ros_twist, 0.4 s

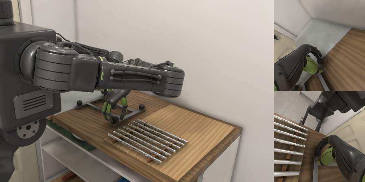R 384 -78 34, -1 1 -100, -94 34 1, 36, tips 14 21 125, 24 72 125, 6 71 125, -10 40 65, -21 39 59. L 551 152 31, -1 0 -100, -26 -97 0, 35, tips 15 -21 125, 24 -72 126, 6 -72 126, -10 -40 66, -21 -39 59. Base. Camera -284 -731 524, 72 59 -37, 65 -76 4

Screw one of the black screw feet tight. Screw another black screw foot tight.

right_twist: {linear: {x: -0.001, y: 0.001, z: 0.004}, angular: {x: -0.01, y: -0.01, z: -0.02}}
right_gripper: {position: 0.023}
right_thumb: {thumb_x: 0.002, thumb_y: 0.015, thumb_z: 0.001}
right_index: {index_x: -0.001, index_y: -0.022, index_z: 0.002}
right_middle: {middle_x: 0.000, middle_y: -0.010, middle_z: 0.003}
right_ring: {ring_x: 0.000, ring_y: 0.000, ring_z: 0.000}
right_little: {little_x: 0.000, little_y: 0.000, little_z: 0.000}
left_twist: {linear: {x: 0.000, y: 0.002, z: 0.004}, angular: {x: 0.00, y: 0.00, z: 0.01}}
left_gripper: {position: 0.023}
left_thumb: {thumb_x: 0.000, thumb_y: -0.015, thumb_z: 0.000}
left_index: {index_x: 0.000, index_y: 0.014, index_z: 0.000}
left_middle: {middle_x: 0.000, middle_y: 0.015, middle_z: 0.000}
left_ring: {ring_x: 0.000, ring_y: 0.000, ring_z: 0.000}
left_little: {little_x: 0.000, little_y: 0.000, little_z: 0.000}
cmd_vel: {linear: {x: 0.000, y: 0.000}, angular: {z: 0.000}}
